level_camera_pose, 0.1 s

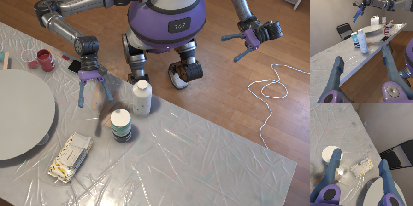R -164 1158 583, 16 60 -79, -89 -25 -37, 100. L 389 1204 877, -91 15 -39, -40 -4 92, 100. Camera 1487, 5 89 45, 100 -5 0
R459789396516560421411475463100 L597801469409515461460496592100

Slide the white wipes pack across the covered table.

R449795395511564424408478469100
